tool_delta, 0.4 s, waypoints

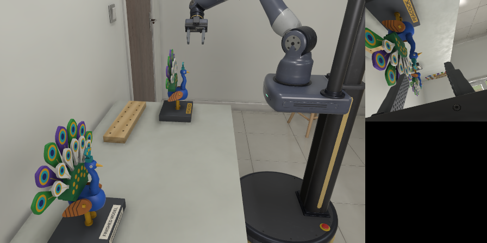R 64 308 1443, -6 64 -76, 100 -1 -9, 60. Base. Camera 1392, 0 46 89, 100 0 0

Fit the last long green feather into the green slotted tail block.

done
